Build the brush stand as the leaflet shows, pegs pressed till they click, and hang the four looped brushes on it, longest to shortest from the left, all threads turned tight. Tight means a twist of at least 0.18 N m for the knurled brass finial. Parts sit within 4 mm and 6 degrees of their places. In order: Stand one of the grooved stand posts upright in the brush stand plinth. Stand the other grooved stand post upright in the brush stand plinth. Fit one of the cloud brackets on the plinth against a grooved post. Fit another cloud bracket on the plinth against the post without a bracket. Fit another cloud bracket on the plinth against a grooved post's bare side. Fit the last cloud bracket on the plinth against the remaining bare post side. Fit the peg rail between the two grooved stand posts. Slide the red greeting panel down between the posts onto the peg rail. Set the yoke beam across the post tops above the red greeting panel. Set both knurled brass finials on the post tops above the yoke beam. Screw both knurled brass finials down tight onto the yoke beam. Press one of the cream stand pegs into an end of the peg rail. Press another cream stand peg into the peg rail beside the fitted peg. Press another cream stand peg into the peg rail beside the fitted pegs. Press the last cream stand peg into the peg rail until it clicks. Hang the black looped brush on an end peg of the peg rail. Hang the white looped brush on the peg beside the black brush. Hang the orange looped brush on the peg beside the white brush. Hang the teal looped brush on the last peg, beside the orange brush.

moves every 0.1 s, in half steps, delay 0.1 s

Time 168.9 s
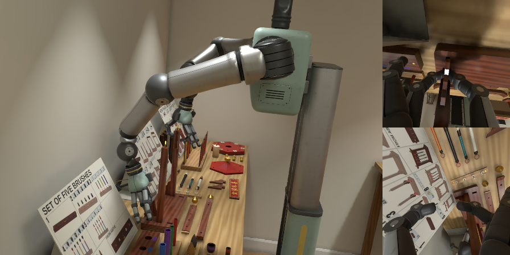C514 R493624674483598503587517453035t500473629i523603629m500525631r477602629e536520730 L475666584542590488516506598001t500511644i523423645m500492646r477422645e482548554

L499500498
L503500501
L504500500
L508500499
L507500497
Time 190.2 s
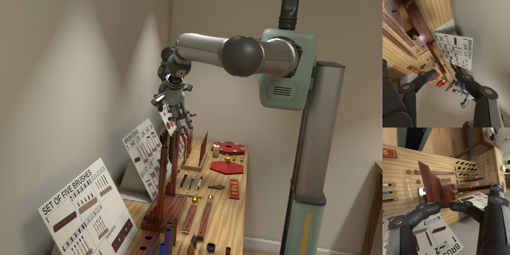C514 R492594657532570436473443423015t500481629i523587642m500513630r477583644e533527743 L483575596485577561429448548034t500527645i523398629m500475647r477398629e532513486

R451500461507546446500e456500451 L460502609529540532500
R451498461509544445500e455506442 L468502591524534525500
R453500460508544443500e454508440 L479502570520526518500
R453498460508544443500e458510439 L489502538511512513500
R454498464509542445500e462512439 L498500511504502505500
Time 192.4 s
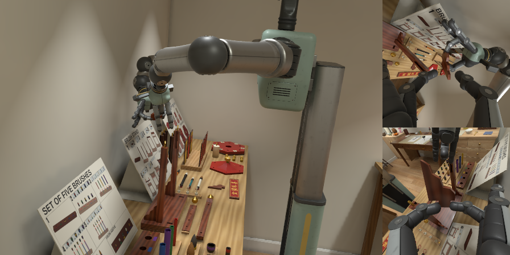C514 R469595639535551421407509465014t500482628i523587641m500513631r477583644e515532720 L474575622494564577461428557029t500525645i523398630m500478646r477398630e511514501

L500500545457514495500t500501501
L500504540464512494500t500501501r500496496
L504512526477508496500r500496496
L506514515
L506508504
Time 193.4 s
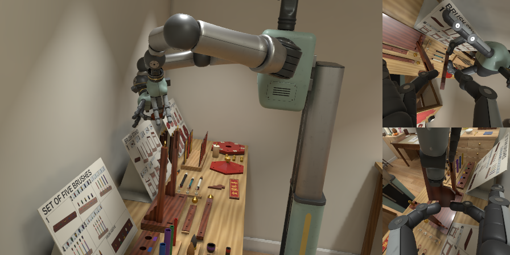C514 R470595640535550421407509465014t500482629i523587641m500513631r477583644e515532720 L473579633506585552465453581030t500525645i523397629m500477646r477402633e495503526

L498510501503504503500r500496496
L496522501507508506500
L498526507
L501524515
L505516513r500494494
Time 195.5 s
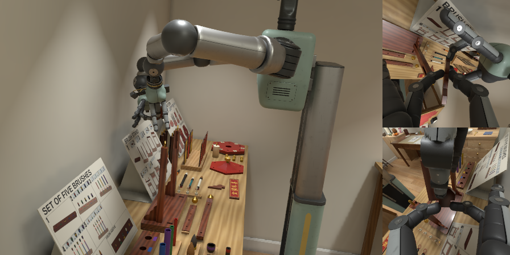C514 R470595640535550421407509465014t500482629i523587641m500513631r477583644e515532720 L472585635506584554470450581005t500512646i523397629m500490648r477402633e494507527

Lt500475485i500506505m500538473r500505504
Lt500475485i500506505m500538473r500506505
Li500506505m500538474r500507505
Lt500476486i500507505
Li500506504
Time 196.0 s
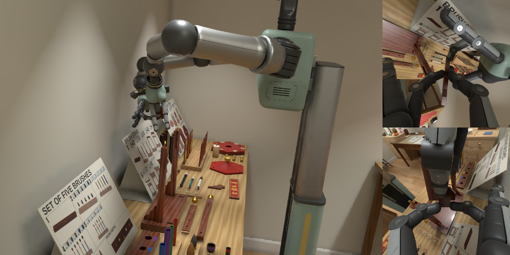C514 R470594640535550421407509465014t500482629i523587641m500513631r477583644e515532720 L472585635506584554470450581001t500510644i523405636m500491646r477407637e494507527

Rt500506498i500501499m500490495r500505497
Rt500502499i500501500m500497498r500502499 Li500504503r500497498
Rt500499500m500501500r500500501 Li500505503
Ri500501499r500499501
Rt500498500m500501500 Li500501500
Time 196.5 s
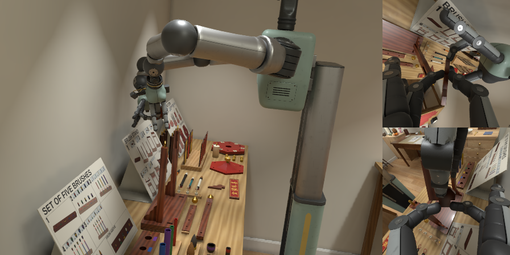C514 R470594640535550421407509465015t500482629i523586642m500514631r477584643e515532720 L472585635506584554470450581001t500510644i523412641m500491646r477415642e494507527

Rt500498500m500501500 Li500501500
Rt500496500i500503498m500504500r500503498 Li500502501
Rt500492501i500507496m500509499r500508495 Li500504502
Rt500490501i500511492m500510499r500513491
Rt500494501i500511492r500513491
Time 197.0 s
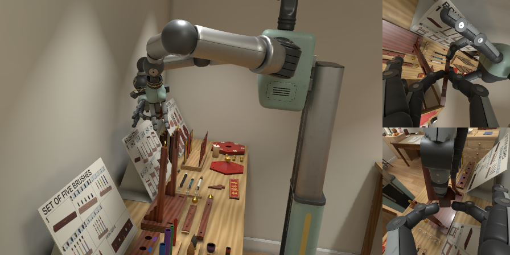C514 R470595640535550421407509465023t500478629i523589640m500518631r477586642e515532720 L472585635505584554470450581001t500510644i523417643m500491646r477414642e494507527

Rt500498500i500509493m500504500r500509493 Li500503501
Ri500506495m500501500r500507494
Rr500505495
Rt500501500i500502498r500504496 Li500502501
R503496501i500502498
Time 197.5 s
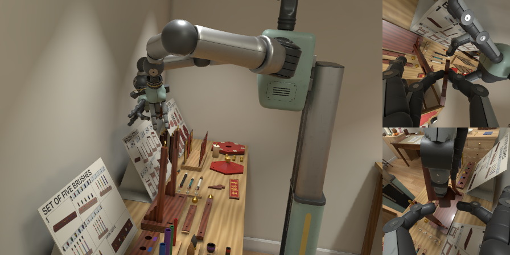C514 R470595640535550421407509465035t500473629i523601631m500525631r477600632e515532720 L472585635505584554470450581001t500510644i523421645m500491646r477414642e494507527

R497488516
R489478534i500503497e491468493
R486466552499498503500e490446497
R491460566500492511500e494438500
R520470565504478528500e509440524
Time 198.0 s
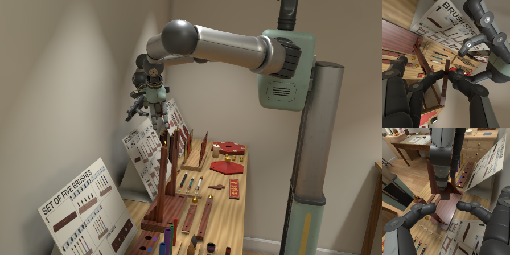C514 R467591647535550421407508464035t500473629i523600631m500525631r477602629e515526721 L472585635506584554470450581001t500510644i523422645m500491646r477414642e494507527

R553486555508464544500
R573496545510456554500
R579500539509454557500
R579504534509456557500
R577506533508456555500 L501500502500498500500
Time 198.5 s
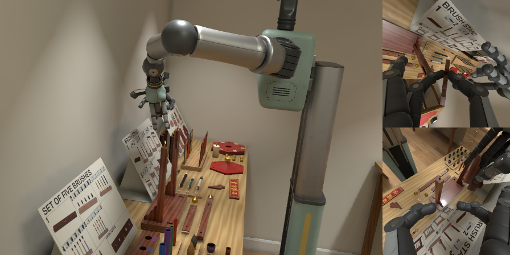C514 R479587662534569436427476436035t500473629i523600631m500525631r477602629e525513736 L472585635506584554470450581001t500510644i523422645m500491646r477414642e494507527

R575506534510454554500e561470554 L504500518498486494500
R571506535510454554500e566470550 L507498536495470487500
R557504538511450551500 L513498557491452482500e477496564
R543504541513448546500 L516498571490440478500e475494580
R521504543517444540500 L521496573491434476500e477496586
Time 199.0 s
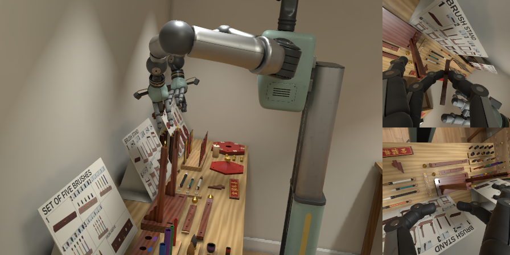C514 R497589672518587454478458412035t500473629i523600631m500525631r477602629e543506751 L473585642502585552449456574001t500510644i523422645m500491646r477414642e491507534

R502508546521442533500 L528498562492434478500e482500584
R487506544524440529500 L541498546492434479500e488498575
R480506544528440528500 L556498530495432481500e492500565
R478506545528438528500 L574498510497430480500e496498551
R481504546528438528500 L588496496500430483500
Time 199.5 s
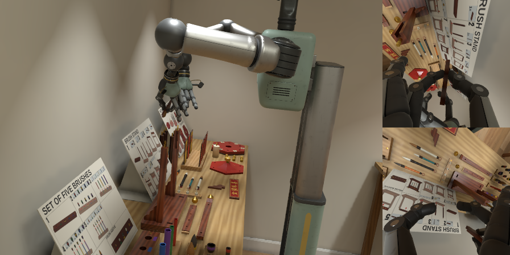C514 R496592686506597478540478411035t500473629i523600631m500525631r477602629e544499750 L482585658491590542408476531001t500510644i523422645m500491647r477414642e487506555

R482504548528440528500 L597496491499430485500
R483506545526442529500 L600498488498430484500e505478571
R483506541522450524500 L598508487500428483500e514456582
R488504530517464517500e508512510 L588522484501428485500e526436591
R494500513510480509500 L568554476499432487500e528452590
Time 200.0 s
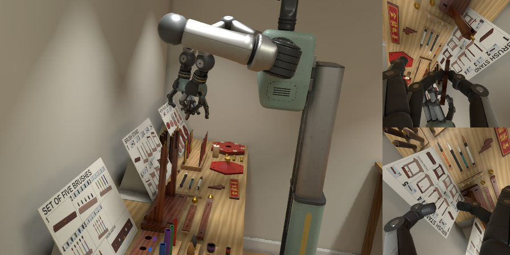C514 R490594699487599500582511444035t500473629i523600631m500525631r477602629e545495750 L507586656480593532406491468001t500510644i523422645m500491647r477414642e488500572

L549586471502436489500e520504582
R500498496 L524608472503446492500e502558557
L506616472505456496500e495586538
L498618473506462498500e496594529
L499620475506462498500e495606515
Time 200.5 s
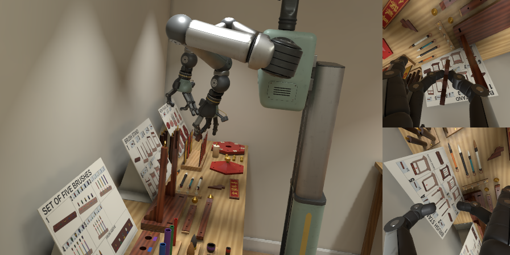C514 R489594701483599503586516452035t500473629i523600631m500525631r477602629e546497751 L517609650473594521435498424001t500510644i523422645m500491647r477413642e491505591

L500620477506462498500e501612504
L502620476506462498500
L502618476506464498500
L499614475504464499500e514604482
L498594477504470499500e517596470
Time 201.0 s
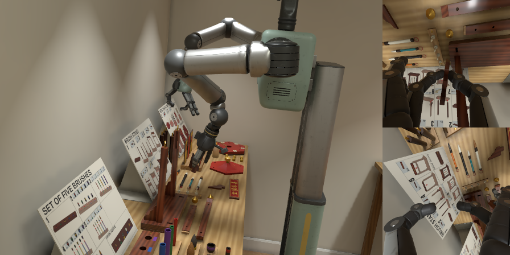C514 R489594701483599503586516452035t500473629i523600631m500525631r477602629e546497751 L516642644469594514467503406001t500510644i523422645m500491647r477413642e492533593

L500572483504478499500
L500538489502488499500
hold
hold
L502498499
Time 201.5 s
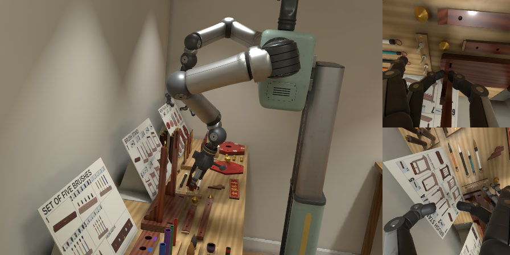C514 R489594701483599503586516452035t500473629i523600631m500525631r477602629e546497751 L516658640467594510484505401001t500510644i523422645m500491647r477413642e496549589

hold
hold
R500498494 L500498496
R500498494 L500498496
hold
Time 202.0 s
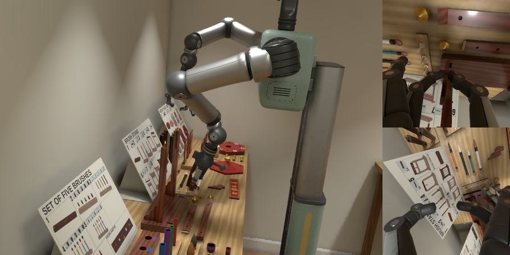C514 R489594700483599503586516452035t500473629i523600631m500525631r477602629e545497751 L516658640467594510483505402001t500510644i523422645m500491647r477413641e495549589

hold
L495502498
L486506497503498501500t500477487m500539473
L475510497
R500498496 L471514496502498499500
L469514497502496499500e496508474
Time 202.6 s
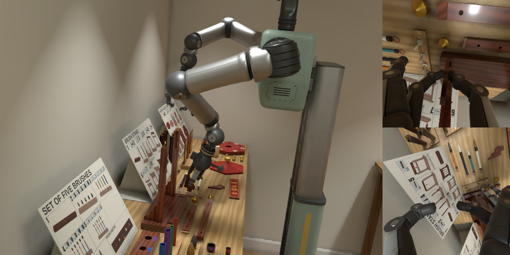C514 R489594700483599503586516452035t500473629i523600631m500525631r477602629e545497750 L512660640467594511484506401001t500510644i523422645m500491646r477413641e495549587

L471512496e499518468
L475510497e499514475
L482508498503498501500e499506487
L493504498
hold
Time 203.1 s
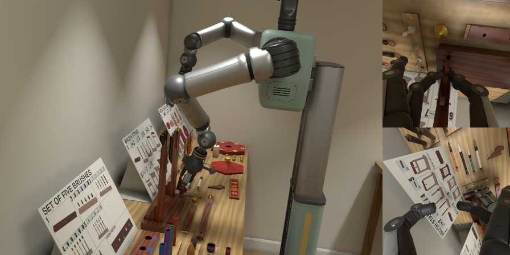C514 R489594700483599503586516452035t500473629i523600631m500525631r477602629e545497750 L505663640467594511487507401001t500510644i523422645m500491646r477413641e494551581

L501498497500500500500
hold
L501498497499500498500
L499500496500500494500
L496500495499502487500
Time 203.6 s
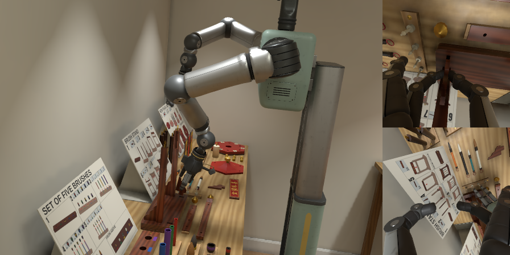C514 R489594700483599503586516452035t500473629i523600631m500525631r477602629e545497750 L505664640468594511487507401001t500510644i523422645m500491646r477413641e494551581

L496500495499502487500
L499500496499500492500
hold
L501500497
hold
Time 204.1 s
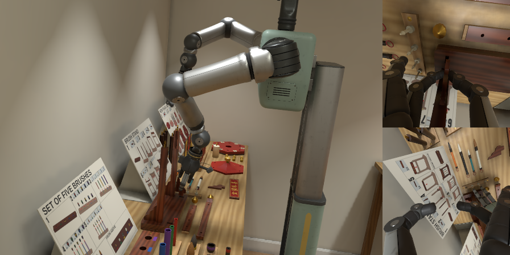C514 R489594700483599503586516452035t500473629i523600631m500525631r477602629e545497750 L504664639475596510487507401001t500510644i523422645m500491646r477413641e493550578

L502500499
L502502499
L503502501
L503502501
L503500501
L503500501
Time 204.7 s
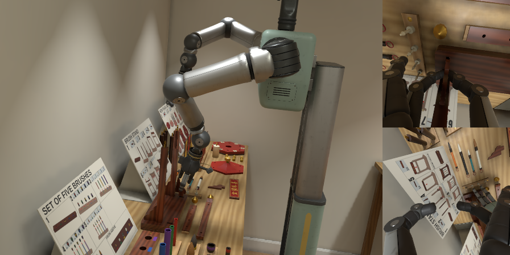C514 R489594700483599503586516452035t500473629i523600631m500525631r477602629e545497750 L504665640475596510487507401001t500510644i523422645m500491646r477413641e493550579

L503500501
L502500499
L503500497
L502502493
L502502493
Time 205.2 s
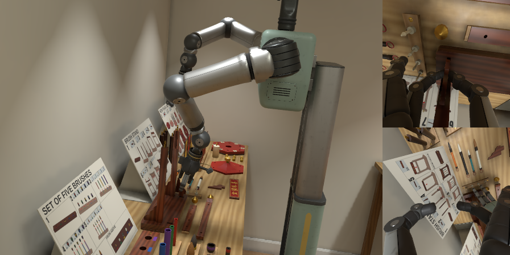C514 R489594700483599503586516452035t500473629i523600631m500525631r477602629e545497750 L504665640475596510487507401001t500510644i523422645m500491647r477413641e494551579

L502502495
L504500494
L507500495
L507502497
L508502499
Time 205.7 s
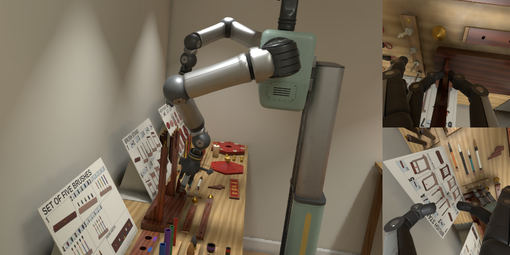C514 R489594700483599503586516452035t500473629i523600631m500525631r477602629e545497750 L504666639475596510487507401001t500510644i523422645m500491646r477413641e494551578

L508500499
L509502501
L509502501
L508500499
L507500495
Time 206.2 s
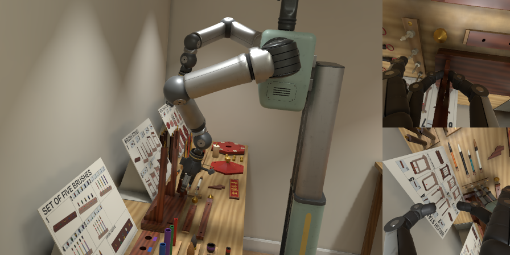C514 R489594700483599503586516452035t500473629i523600631m500525631r477602629e545497750 L506666640475596510487507401001t500510644i523422645m500491647r477413641e494552579

L502500495
L500502496
L499502498
L497500499
L497502499
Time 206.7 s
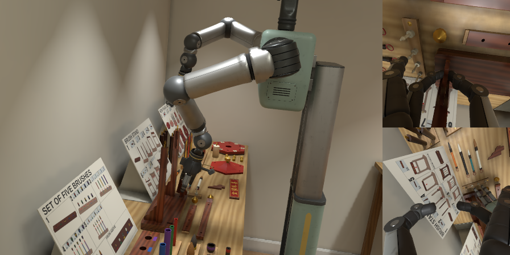C514 R489594700483599503586516452035t500473629i523600631m500525631r477602629e545497750 L506666639475596510487507401001t500510644i523422645m500491647r477413641e494552578

L496502501
L497500499
L497500499
hold
L499500498
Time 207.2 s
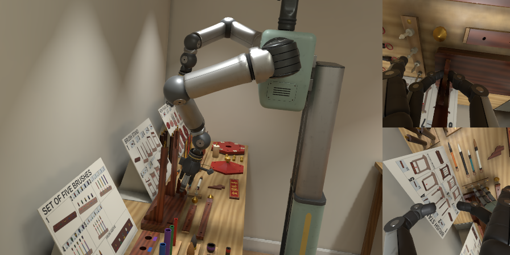C514 R489594700483599503586516452035t500473629i523600631m500525631r477602629e545497750 L505666640475596510487507401001t500510644i523422645m500491647r477413641e494552578

hold
hold
L504494499
L506488498
L504490499m500540472
hold
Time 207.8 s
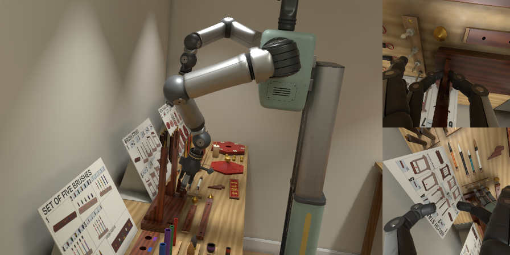C514 R489594700483599503586516452035t500473629i523600631m500525631r477602629e545497750 L505665640475596510487507401001t500510644i523422645m500491647r477413641e494551578

hold
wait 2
L502498499502502499500
L500500500506504500500
L498502501506504500500
L498500501504504500500
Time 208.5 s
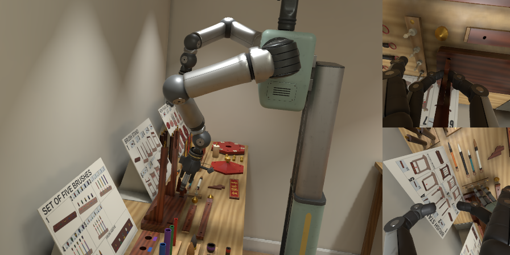C514 R489594700483599503586516452035t500473629i523600631m500525631r477602629e545497750 L505665640475596513486509401001t500510644i523422645m500491647r477413641e493551577

L498498501504502500500
L499500498
L501502497
hold
L500502496
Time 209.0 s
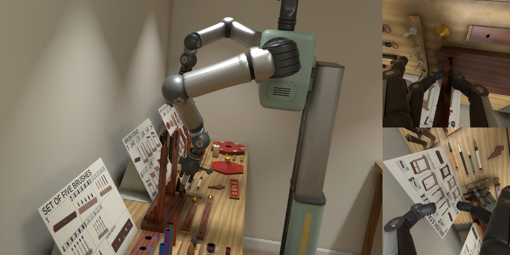C514 R489594700483599503586516452035t500473629i523600631m500525631r477602629e545497750 L504665640475596516484512402001t500510644i523422645m500491647r477413641e493551575

hold
L502500493
L502500493
L502500493
L502500493
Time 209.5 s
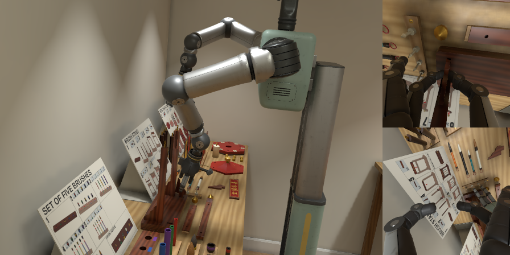C514 R489594700483599503586516452035t500473629i523600631m500525631r477602629e545497750 L504666640475596516484512402001t500510644i523422645m500491647r477413641e493551575

L500500496
L501502497
L503502501
L505500502
L503498503
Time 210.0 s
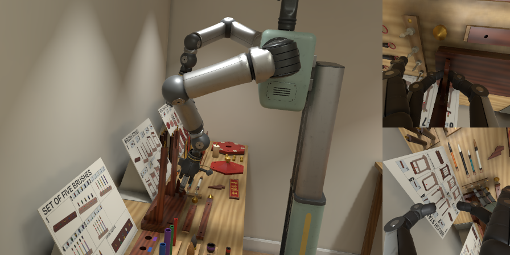C514 R489594700483599503586516452035t500473629i523600631m500525631r477602629e545497750 L504666639475596516484512402001t500510644i523422645m500491647r477413641e493551574

L505500502
L507500502
L507502497
L509502495
L511502494
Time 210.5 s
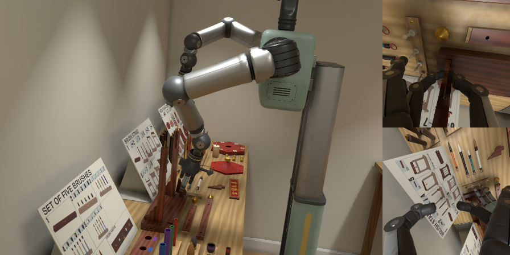C514 R489594700483599503586516452035t500473629i523600631m500525631r477602629e545497750 L505666640475596516484512402001t500510644i523422645m500491647r477413641e493551575

L508498493
L510500492
hold
L507500497t500478488m500540471
L504500500
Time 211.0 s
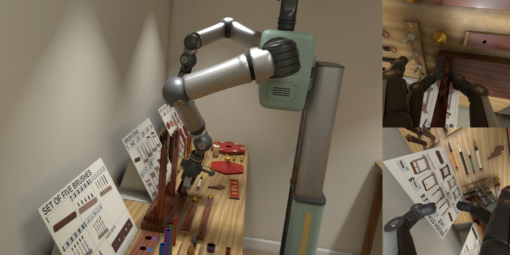C514 R489594700483599503586516452035t500473629i523600631m500525631r477602629e545497750 L507667639475596516484512402001t500510644i523422645m500491647r477413641e493552575

L501500502
L498500501
L496500500
L495500498
L495498498
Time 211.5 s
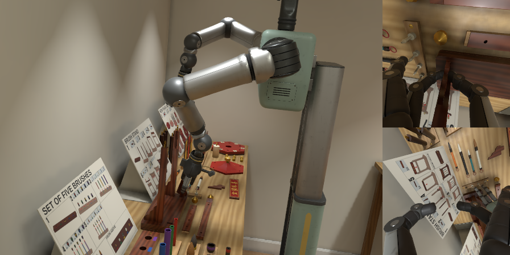C514 R489594700483599503586516452035t500473629i523600631m500525631r477602629e545497750 L506667640475596515484512402001t500510644i523422645m500491647r477413641e494552575

L495500498
L496500500
L496500500
hold
L497500499
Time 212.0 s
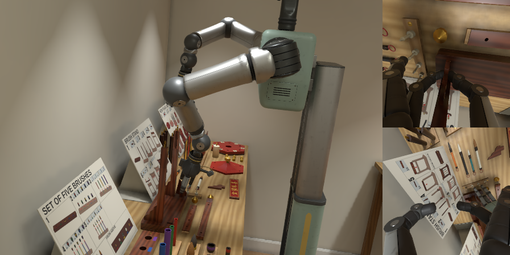C514 R489594700483599503586516452035t500473629i523600631m500525631r477602629e545497750 L505667640476596515484512402001t500510644i523422645m500491647r477413641e493552575

hold
hold
hold
L499502498
L499504498
L499506498
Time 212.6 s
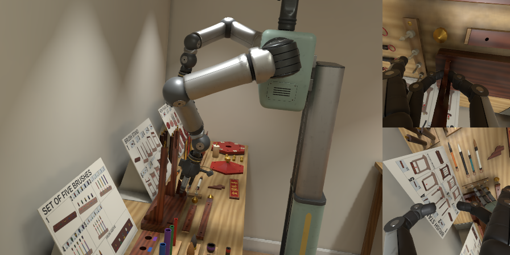C514 R489594700483599503586516452035t500473629i523600631m500525631r477602629e545497750 L505668640476596515484512402001t500510644i523422645m500491647r477413641e494552575

L499506498
L499508498
L501510497
L501508497
hold
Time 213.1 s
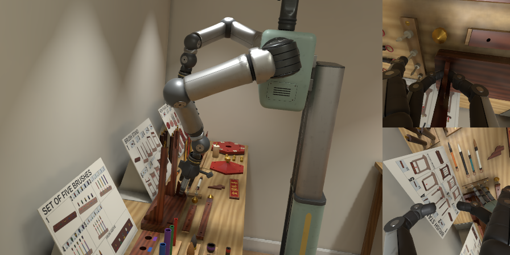C514 R489594700483599503586516452035t500473629i523600631m500525631r477602629e545497750 L505669640476596516484512402001t500510644i523422645m500491647r477413641e494553575

L504498499
hold
hold
hold
hold
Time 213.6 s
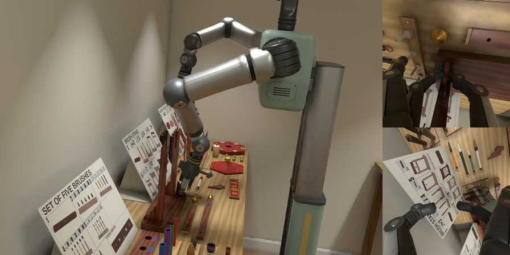C514 R489594700483599503586516452035t500473629i523600631m500525631r477602629e545497750 L504669640476596516484512402001t500510644i523422645m500491647r477413641e494553575

hold
Lt500486494m500527485r500499499
Lt500498499m500505498r500499500
Lt500501500m500499500
Lr500499499
Lt500501500
Lm500500499
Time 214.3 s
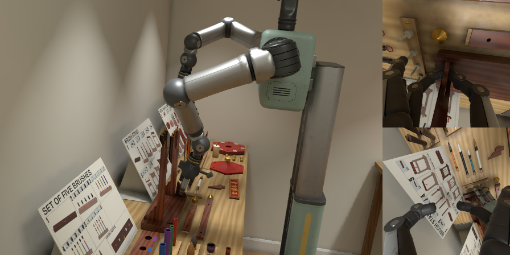C514 R489594700483599503586516452035t500473629i523600631m500525631r477602629e545497750 L505669640476596516484512402005t500512644i523422645m500489647r477413641e494553575

Lt500504499m500497499
Lt500508500i500489494m500492499r500493496
L501498497t500510500i500486492r500488492
Lt500506501i500483489m500495500r500489492
Lt500502501i500487491r500492494
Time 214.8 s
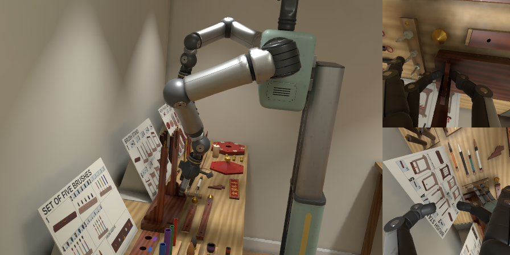C514 R489594700483599503586516452035t500473629i523600631m500525631r477602629e545497750 L505669640476596516484512402017t500518644i523415642m500483646r477408638e494553575

Li500490493
R509506496500504500500t500497500m500503500 L501494497r500494494
R527524492497514499500t500493500m500506500 L501484497i500495496r500496496
R547548489495528498500t500490504m500510504 L503470497i500496497r500496496
R565568486494540496500t500491506m500510507 L506458498
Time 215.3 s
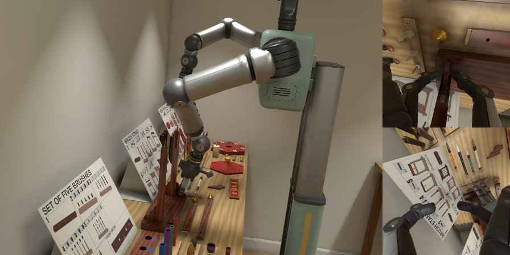C514 R491596700484599503584515448039t500471629i523600631m500527631r477602629e545498751 L505668640476596516484512402021t500520645i523401632m500482646r477401632e494553574

R578584481492548495500m500507506 L506450498r500496496
R582588480492550495500e498550507 L506448498e489472500
R583586481492550495500e500550504 L511456496e491474504
R585586481492550495500e501562508 L522468496
R583586481493550494500e512580508 L526480495
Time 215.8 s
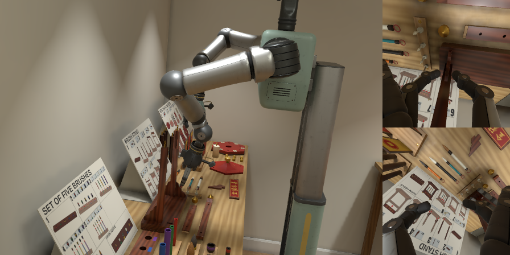C514 R511618696489599502555507417057t500462635i523600631m500537637r477602629e545511753 L506656639475596516484512402021t500520645i523397629m500482646r477402633e491546573

R585588481493550494500t500499500e513578506 Lr500496496
R580586480493550494500 L506498498
R582588480493550494500
R580588480495550493500e531580503 Lr500493494
R579588483495548493500
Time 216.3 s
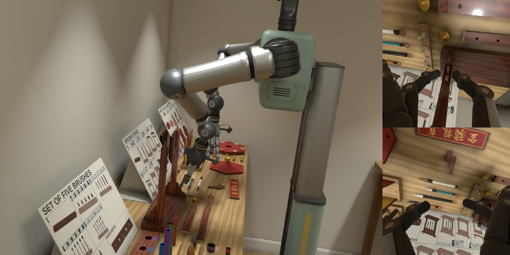C514 R533643691496600499511500401058t500461636i523600631m500537637r477602629e548531754 L509654639475596516484512402021t500520645i523397629m500482646r477402633e491546574

R572588486495542493500 Lr500496496
R543578490497526497500
R521568492497512499500
R505552496498504501500 Lr500497497
R501534497 Lr500496496
